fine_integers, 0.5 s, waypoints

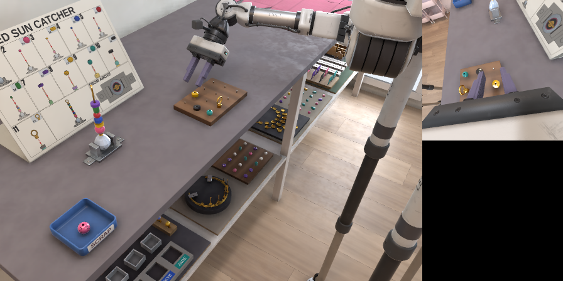R 641 -264 78, 33 67 -67, 89 -45 -1, 34. Camera 448 711 696, 10 -75 -65, -99 -16 3
64069,-26363,7763,-21566,-13231,-9605,3364

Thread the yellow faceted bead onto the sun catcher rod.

63556,-27100,6076,-21605,-13246,-9555,3364
